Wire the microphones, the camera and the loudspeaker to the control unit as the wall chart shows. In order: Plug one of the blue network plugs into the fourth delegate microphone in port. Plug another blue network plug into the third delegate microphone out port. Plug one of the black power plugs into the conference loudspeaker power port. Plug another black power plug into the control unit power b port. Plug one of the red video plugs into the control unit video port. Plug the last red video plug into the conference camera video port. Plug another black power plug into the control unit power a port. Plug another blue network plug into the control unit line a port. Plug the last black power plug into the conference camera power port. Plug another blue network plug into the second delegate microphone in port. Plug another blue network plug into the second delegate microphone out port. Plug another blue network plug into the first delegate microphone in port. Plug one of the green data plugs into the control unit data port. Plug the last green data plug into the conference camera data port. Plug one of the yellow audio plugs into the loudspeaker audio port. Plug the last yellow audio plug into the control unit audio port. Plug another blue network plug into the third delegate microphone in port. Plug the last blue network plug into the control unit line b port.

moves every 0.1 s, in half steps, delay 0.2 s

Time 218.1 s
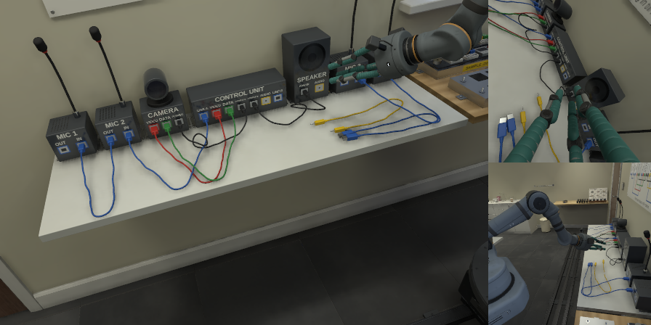C538 R554619481430546555464411529028e628532424

R505512502500490500500
R510528503500478500500
R516538507500470500500
R517542506500464500500
R520546503500462500500
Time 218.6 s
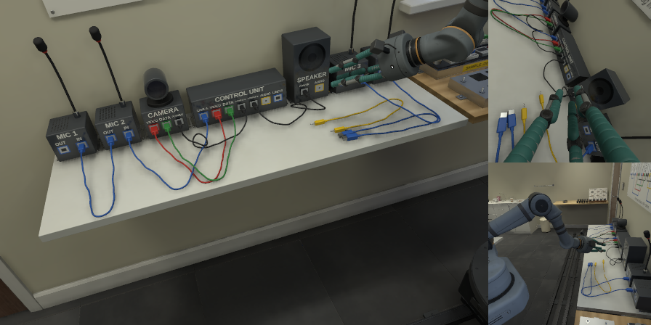C538 R556623482424546546460411523028e631536431

R520546501500462500500
R518546502500462500500
R519546503500462500500
R514550503498464501500
R510554503498468501500
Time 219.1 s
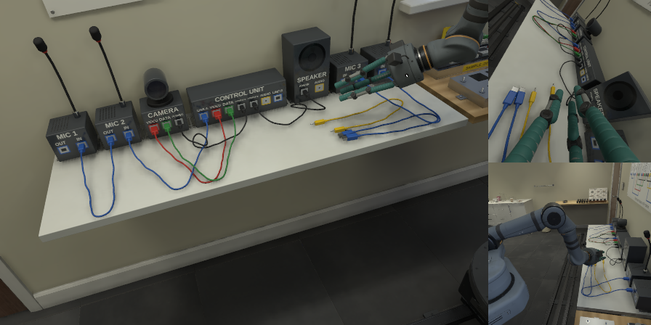C538 R561636483413546518455411508028e636546452

R498552501500480500500
R492544501500490500500
R493524499
hold
R499500503e503502492
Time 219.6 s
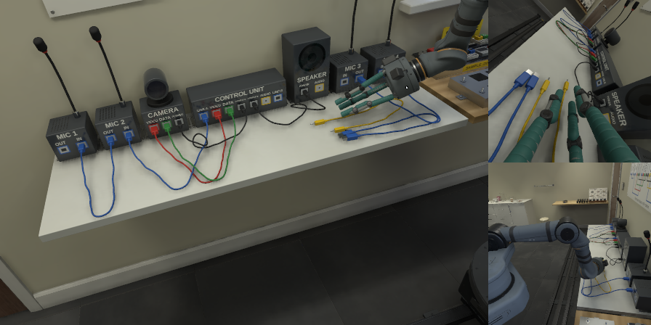C538 R560647483411545503455411502028e635558463

hold
hold
hold
hold
hold
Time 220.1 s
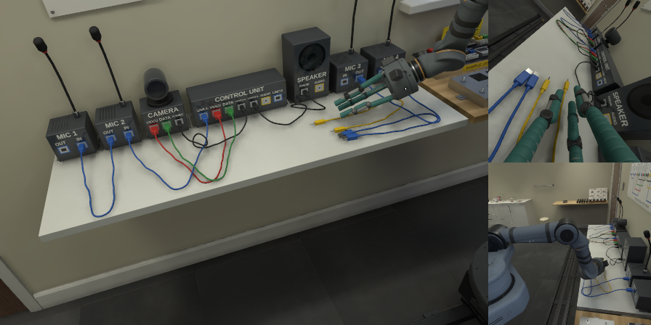C538 R560647483411545503455411502028e636558462

hold
R499500498
hold
R499500498
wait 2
R487504501500492500495
R474506500500484500500
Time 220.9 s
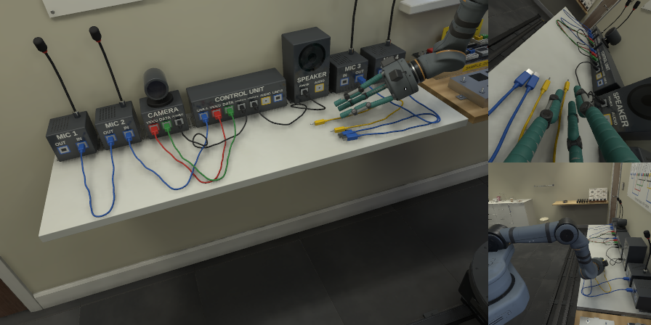C538 R560647483411545502455411501028e636558461

R465510503500480500500
R462510502500478500500
R464510501500478500500
R468512500500480500500
R474518500500486500500
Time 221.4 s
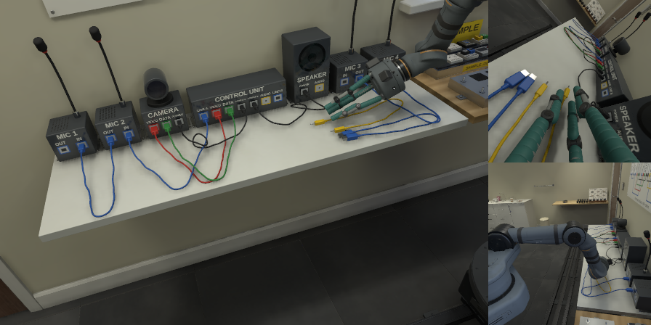C538 R551650483412545486455411493023e629564468

R485522500
R494516500
hold
hold
R500500500500500500500
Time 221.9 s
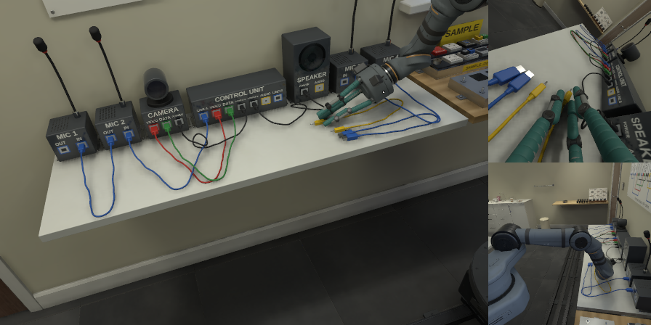C538 R547654483413545481456411491023e627569471

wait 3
R500498500500500500477
hold
R501498502
hold
hold
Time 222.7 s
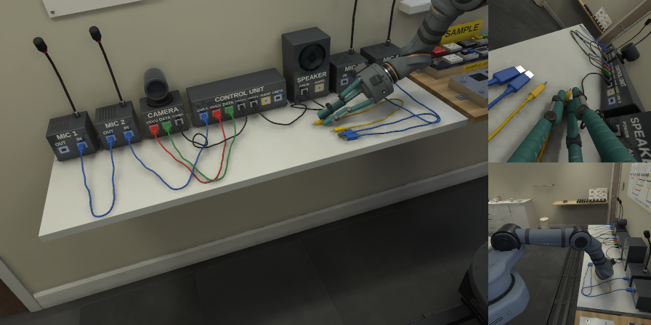C538 R547653483413545481456411491016e627569471

R500496500
R504470500500506500500
R508446503500512500500e512448471
R510446503500522500500
R509460505501534502500
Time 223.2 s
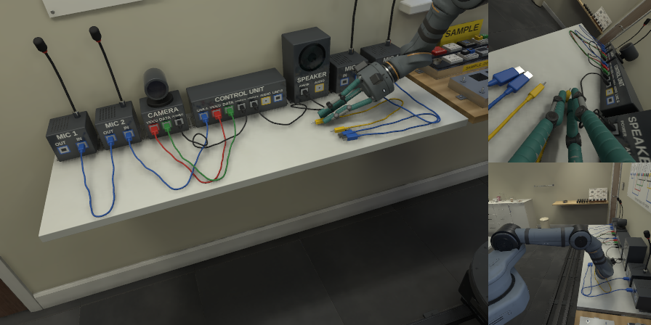C538 R548647484412545485455411493014e628563468

R507472508500540500500
R507474508500538500500
R507474508500538500500
R508476510500540500500
R507478508500540500500
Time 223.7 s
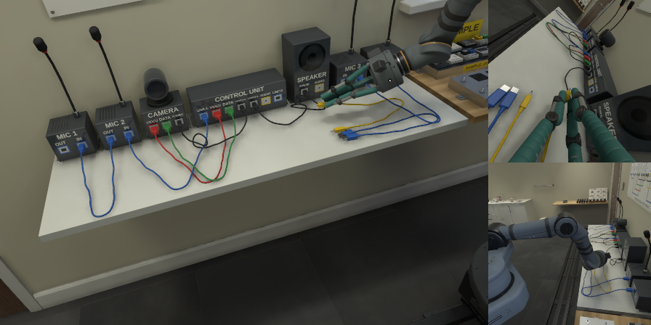C538 R550638486412545515456411508014e630552453

R507480508500540500500
R507486508500540500500
R507492508500540500500
R507498506500540500500
R505504507500540500500
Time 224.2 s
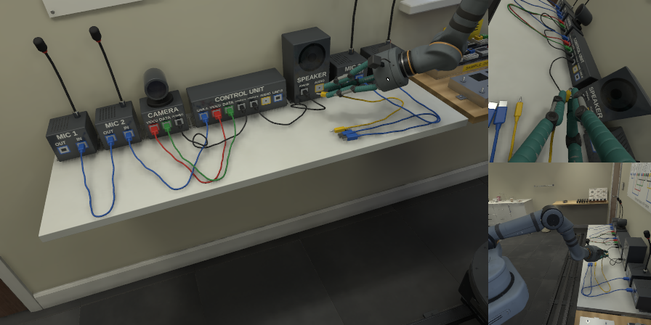C538 R553634488421545542460411522014e629547436

R507510506502540499500
R507516506502540499500
R507518506500542500500
R507520508500542500500
R507520508500540500500
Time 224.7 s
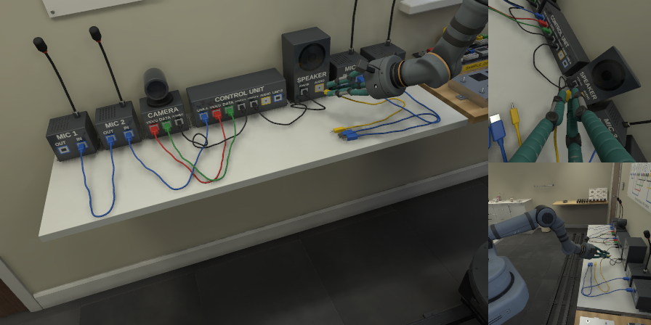C538 R555636490441545567471411534014e620551424

R507522508500538500500
R504522511500538500500
R502524516500536500500
R497526525499524498500
R495524532499510498500
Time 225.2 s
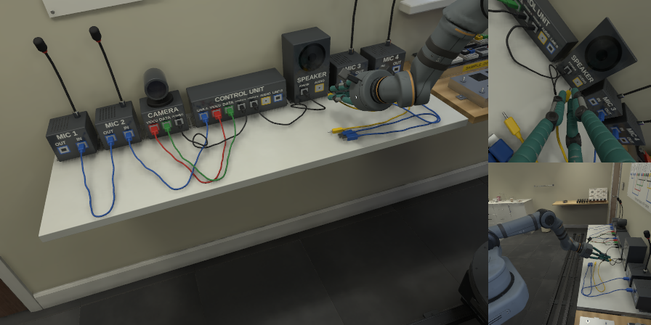C538 R557641493469545584485411542014e608559418

R496514523500502500500
hold
hold
hold
hold
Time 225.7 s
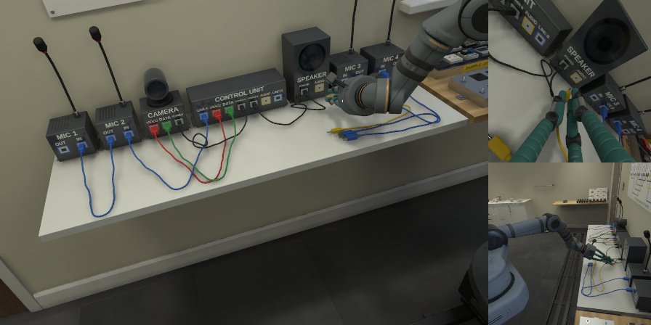C538 R556645497476545586488411543014e606563420

hold
hold
R500500500
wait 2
R495500519500502500500
R489500537500504500500
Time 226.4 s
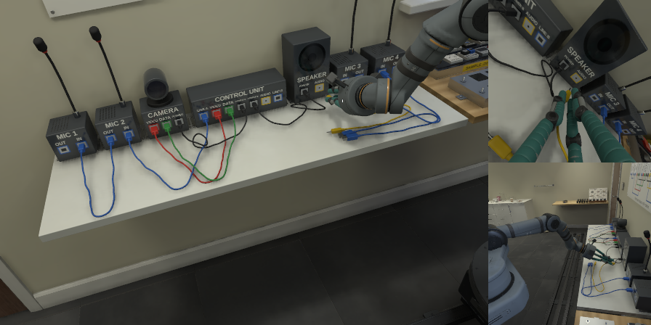C538 R556645498476545586488411543014e606563421

R486500546498504501500
R487500542
R491498532500500500500
R493498524
R493500520
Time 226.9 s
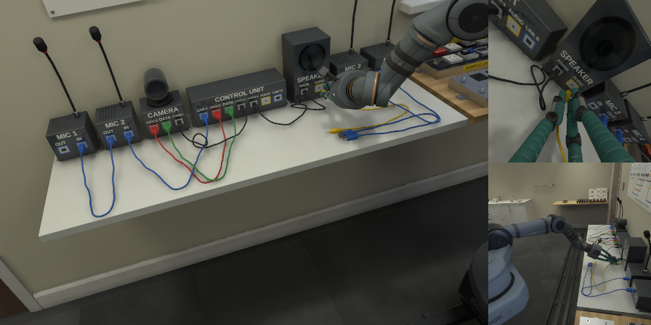C538 R553645508478546586489411544014e603566428

R496500517
R498500512
hold
hold
hold
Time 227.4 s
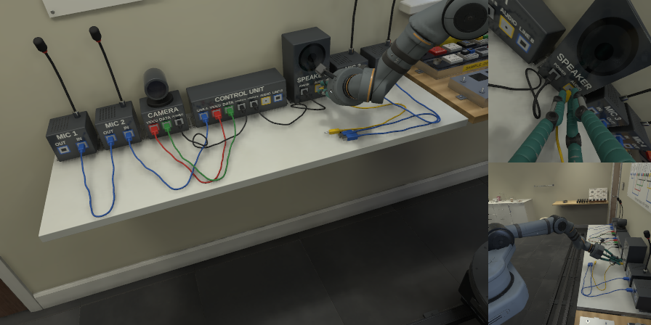C538 R552645511478545586488411544014e603566430

hold
R496502512
R495502519
R493502526
R491500532
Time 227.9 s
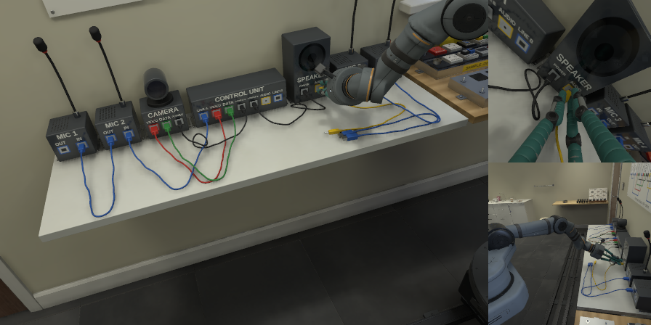C538 R552645511479546586488411544014e602567431

R495500530
R496500523
R498500512
R501500502
R502500499
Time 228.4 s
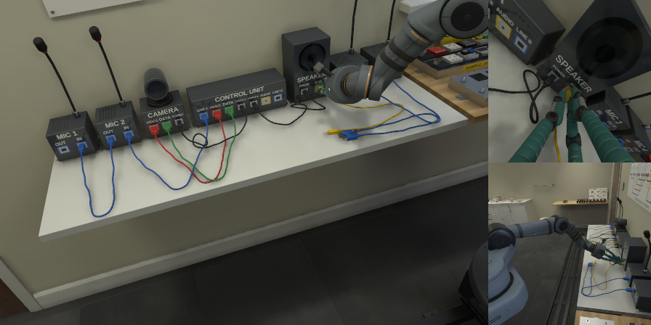C538 R551645512478546586488411545014e602566432

hold
R503500501
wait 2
R503500501500502500510
R502500499500502500508
hold
